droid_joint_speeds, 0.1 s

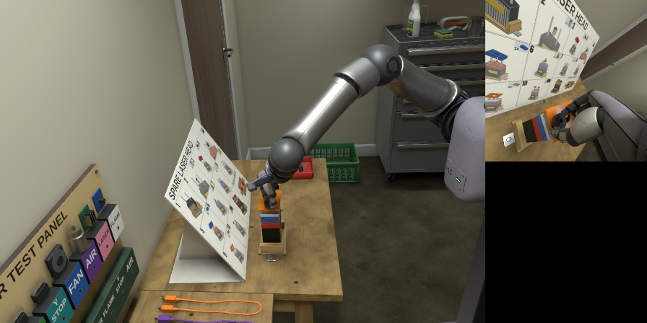R joints 131 -12 26 73 -50 -74 120, 558 -34 158, -1 0 -100, 32 -95 0, 14, tips 11 21 104, 13 57 106, 5 38 52, -8 37 47. Torso joints 748. Base. Camera 586 769 734, 3 -87 -49, -100 2 -10

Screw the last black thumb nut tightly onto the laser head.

[0.04, 0.04, 0.07, -0.06, -0.02, -0.11, -0.06, 0.74, 0.000, -0.028, 0.000, 0.000, 0.026, -0.001, 0.000, 0.007, 0.012, 0.000, -0.011, 0.010, -0.001, 0.000, 0.000, 0.00]
